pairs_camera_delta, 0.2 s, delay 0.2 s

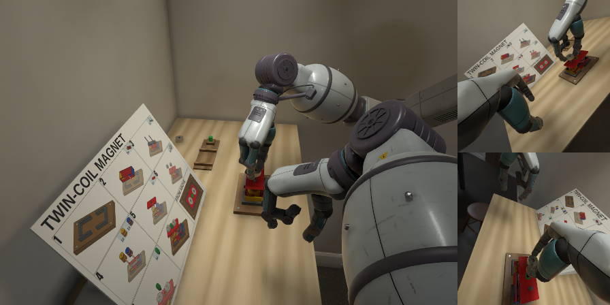R 69 41 789, -1 84 54, -56 44 -70, 12, tips 21 36 153, 23 81 155, 9 56 79. L 113 136 564, -1 84 54, 90 24 -36, 29, tips 22 -24 154, 22 -92 155, 9 -54 92. Base. Camera 570, 0 -84 -54

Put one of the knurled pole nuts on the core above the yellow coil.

R: position x=+1 y=+3 z=+2 rotation rx=-0.3 ry=-0.2 rz=+0.4 grip=-12 thumb thumb_x=+0 thumb_y=+8 thumb_z=-2 index index_x=+1 index_y=-9 index_z=-2 middle middle_x=+0 middle_y=-1 middle_z=+1 | L: position x=+0 y=+0 z=+0 grip=+1 thumb thumb_x=+0 thumb_y=+0 thumb_z=+0 index index_x=+0 index_y=+0 index_z=+0 middle middle_x=+0 middle_y=-1 middle_z=+0 | base forward=+0 left=+0 turn_left=+0.0
